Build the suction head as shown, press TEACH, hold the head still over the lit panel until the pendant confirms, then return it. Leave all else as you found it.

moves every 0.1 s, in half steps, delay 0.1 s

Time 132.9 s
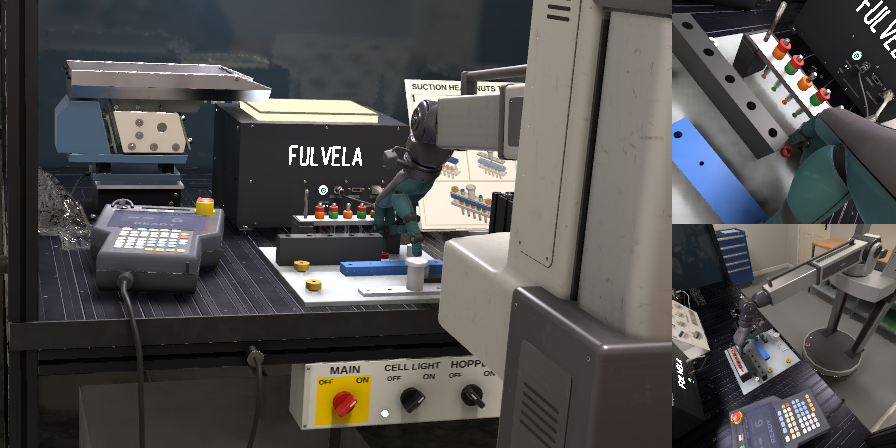C514 R531624706511598482450521584065t515490622i515603619m506536587r491531578l482532570e549565670

hold
hold
R504500499
R507500495
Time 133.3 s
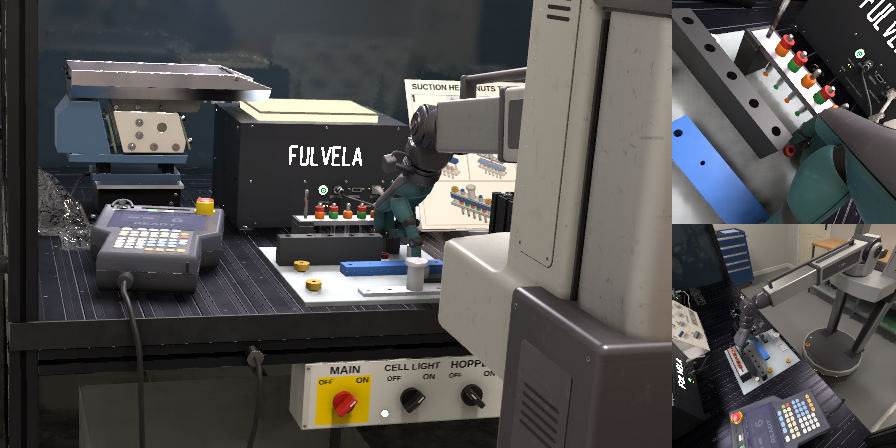C514 R531625706511598482450521584065t515490622i515603619m506536587r491531578l482532570e549566670

R512500492
R512500490
R514500489
R514500489
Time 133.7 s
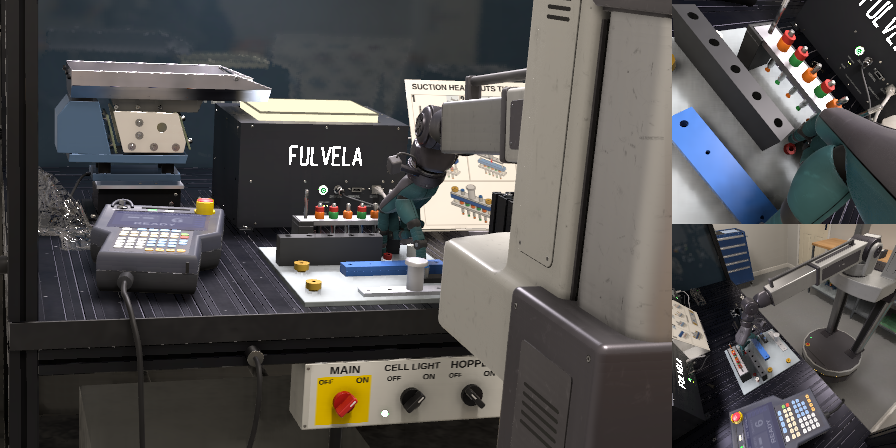C514 R533625704510598482450521584065t515490622i515603619m506536587r491531578l482532570e551566669

R512500492
R507500495
hold
hold
